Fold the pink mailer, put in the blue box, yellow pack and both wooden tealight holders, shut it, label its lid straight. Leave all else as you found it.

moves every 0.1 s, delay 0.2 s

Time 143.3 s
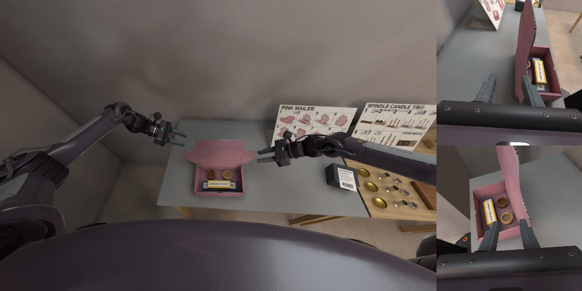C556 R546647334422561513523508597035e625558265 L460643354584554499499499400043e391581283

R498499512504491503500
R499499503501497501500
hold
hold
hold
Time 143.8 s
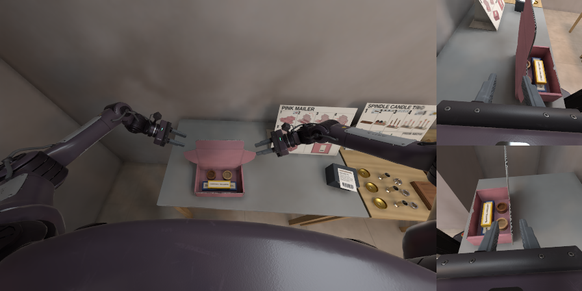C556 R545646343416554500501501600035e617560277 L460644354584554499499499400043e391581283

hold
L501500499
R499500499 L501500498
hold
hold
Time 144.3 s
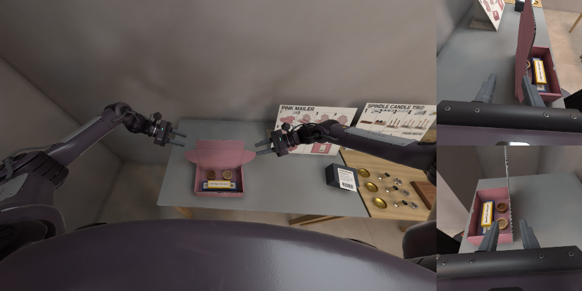C556 R544646343416554500501501600035e617560277 L460644354584554499499499400043e391581283

hold
R484507500 L502514499
R467515501 L504528500
R461519501 L504534501
R464517501500500500465 L503531502
R476511499 L502518500
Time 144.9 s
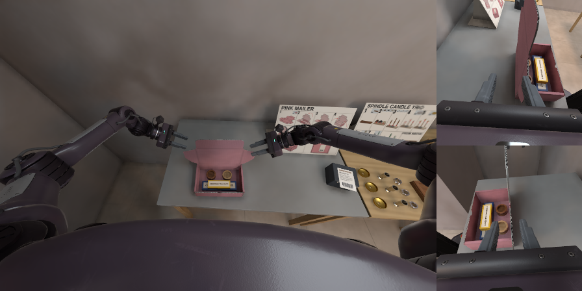C556 R539649344416554500501501600035e614564281 L461648354584554499499499400043e394583285

R489503498
R497499497
hold
hold
L500499498
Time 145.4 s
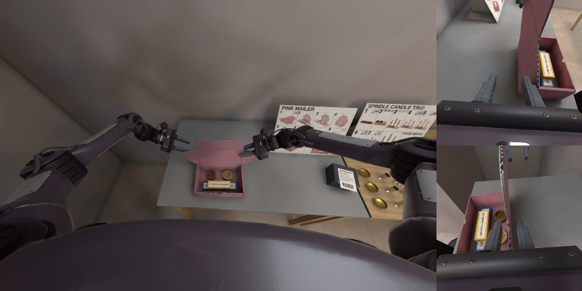C556 R526655344416554500501501600017e610568284 L462659355584554499499499400043e398585287

L499499492
L498499484
L501499480
L506499479
L512499480
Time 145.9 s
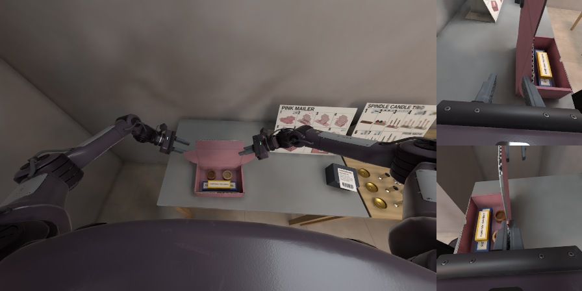C556 R526655344416554500501502600002e609568284 L462659351584554499499499400043e395586284

L517499483
L521499486
L525499491
L526499496
L525499500
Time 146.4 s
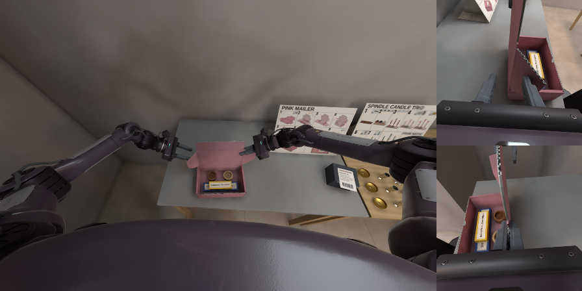C556 R526655344416554499500502600002e609568285 L467659343584555499499499400043e391588277

L522499505
L518498508500499500460
L511498504500499500460
R498500498 L506498499500500499460
hold
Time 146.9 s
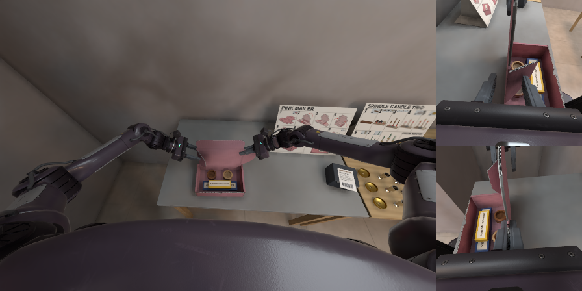C556 R526655344416554500501501600002e609568284 L477659343584555498499499400044e395591279

R498500498501500500540 L501499499501500500460
R499500497500499500540
R500500498500499500540
R500499499500500500536
R503497499
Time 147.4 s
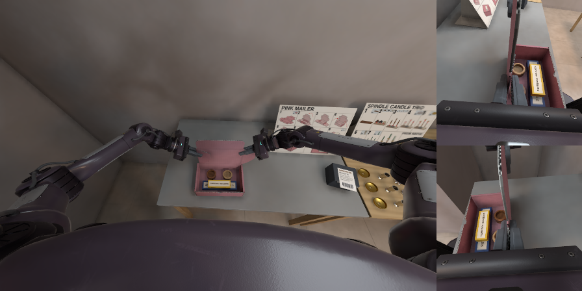C556 R526655344416554501501501600003e610568284 L479659344584555499499499400007e395591279

R518488499
R533479499
R536477503
R530481509
R517494521
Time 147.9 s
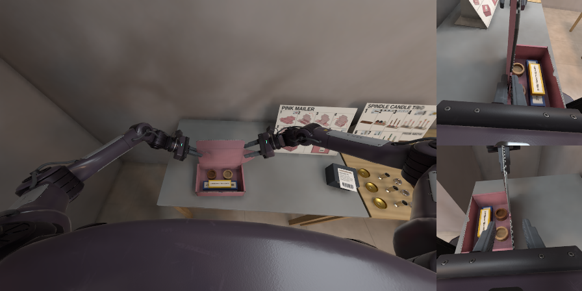C556 R534650344416554501502501600045e613565281 L480659343584555498498499400005e396591279

R505509528
R498527519
R497537504
R499525490
R502507483e505500495
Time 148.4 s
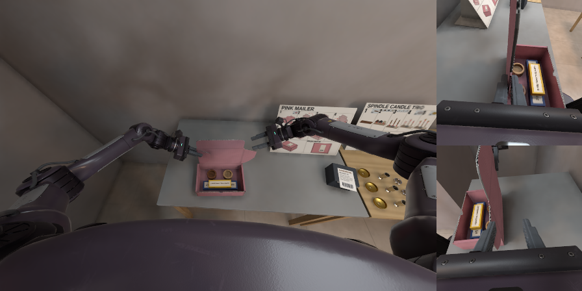C556 R542652354416554500501501600045e608566286 L480659344584554498499499400005e396591279

R500502478 L500499498500499500500
R495502477
R489501480
R484501481
R479500485
